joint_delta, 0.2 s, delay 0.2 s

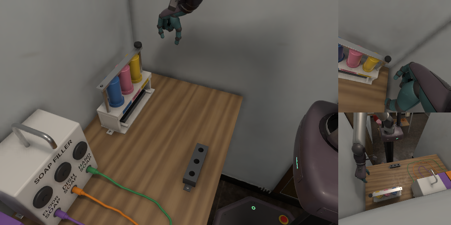R joints 46 42 22 85 -16 19 -3, 616 -282 293, 0 0 -100, 95 -30 0, 34, tips 15 13 124, 16 81 125, 7 43 74, -10 40 66, -22 39 59. Torso joints 820. Base. Camera 309 440 735, 27 -63 -73, -92 -39 0

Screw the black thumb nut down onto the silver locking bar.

R510496508508501498491501t500499500i500500500m500500500r500500500l500500500 B500500500
